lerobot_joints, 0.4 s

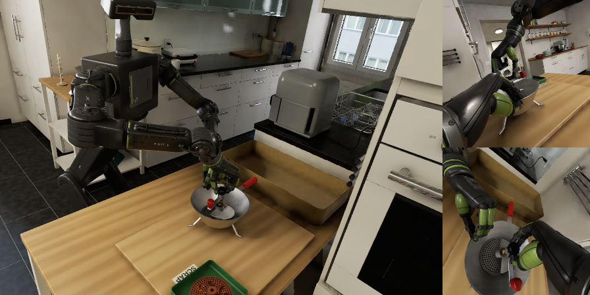R joints 88 54 -94 85 104 -51 -25, 559 -249 973, -2 -1 -100, 65 76 -2, 22, tips 14 28 124, 24 66 125, 6 65 125, -10 40 61, -21 39 56. L joints 53 14 -80 85 30 -9 51, 484 -187 925, 6 -71 -70, -63 52 -58, 0, tips 16 -40 124, 24 -55 125, 8 -51 125, -10 -43 56, -22 -42 50. Torso joints 449. Base. Camera 766 -1016 1527, -25 86 -45, 94 33 10
{"right_j1.pos": 88.2, "right_j2.pos": 54.2, "right_j3.pos": -94.0, "right_j4.pos": 84.6, "right_j5.pos": 104.1, "right_j6.pos": -51.0, "right_j7.pos": -25.0, "right_grip.pos": 23, "right_thumb_x.pos": 14.2, "right_thumb_y.pos": 28.1, "right_thumb_z.pos": 124.0, "right_index_x.pos": 24.2, "right_index_y.pos": 66.0, "right_index_z.pos": 125.4, "right_middle_x.pos": 5.7, "right_middle_y.pos": 65.0, "right_middle_z.pos": 125.2, "right_ring_x.pos": -9.7, "right_ring_y.pos": 40.0, "right_ring_z.pos": 61.4, "right_little_x.pos": -20.6, "right_little_y.pos": 39.1, "right_little_z.pos": 55.7, "left_j1.pos": 53.3, "left_j2.pos": 14.5, "left_j3.pos": -79.8, "left_j4.pos": 84.9, "left_j5.pos": 29.6, "left_j6.pos": -9.5, "left_j7.pos": 50.9, "left_grip.pos": 0, "left_thumb_x.pos": 16.5, "left_thumb_y.pos": -40.3, "left_thumb_z.pos": 124.0, "left_index_x.pos": 24.2, "left_index_y.pos": -54.6, "left_index_z.pos": 124.8, "left_middle_x.pos": 8.1, "left_middle_y.pos": -51.2, "left_middle_z.pos": 124.7, "left_ring_x.pos": -10.2, "left_ring_y.pos": -43.0, "left_ring_z.pos": 55.8, "left_little_x.pos": -22.1, "left_little_y.pos": -41.8, "left_little_z.pos": 50.5, "t1.pos": 449.4, "forward.pos": 0.0, "left.pos": 0.0, "turn_left.pos": 0.0}

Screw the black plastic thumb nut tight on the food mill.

{"right_j1.pos": 94.8, "right_j2.pos": 55.4, "right_j3.pos": -103.9, "right_j4.pos": 98.4, "right_j5.pos": 71.1, "right_j6.pos": -48.3, "right_j7.pos": 35.1, "right_grip.pos": 8, "right_thumb_x.pos": 18.1, "right_thumb_y.pos": 48.0, "right_thumb_z.pos": 118.0, "right_index_x.pos": 22.5, "right_index_y.pos": 54.9, "right_index_z.pos": 122.4, "right_middle_x.pos": 5.5, "right_middle_y.pos": 54.4, "right_middle_z.pos": 121.3, "right_ring_x.pos": -9.7, "right_ring_y.pos": 40.5, "right_ring_z.pos": 58.1, "right_little_x.pos": -20.6, "right_little_y.pos": 39.2, "right_little_z.pos": 53.4, "left_j1.pos": 52.7, "left_j2.pos": 14.3, "left_j3.pos": -79.3, "left_j4.pos": 84.5, "left_j5.pos": 31.1, "left_j6.pos": -9.4, "left_j7.pos": 48.7, "left_grip.pos": 0, "left_thumb_x.pos": 14.7, "left_thumb_y.pos": -58.7, "left_thumb_z.pos": 117.1, "left_index_x.pos": 23.5, "left_index_y.pos": -50.6, "left_index_z.pos": 123.3, "left_middle_x.pos": 4.4, "left_middle_y.pos": -37.1, "left_middle_z.pos": 116.1, "left_ring_x.pos": -10.6, "left_ring_y.pos": -42.4, "left_ring_z.pos": 55.6, "left_little_x.pos": -21.6, "left_little_y.pos": -41.4, "left_little_z.pos": 50.7, "t1.pos": 452.0, "forward.pos": 0.0, "left.pos": 0.0, "turn_left.pos": 0.0}
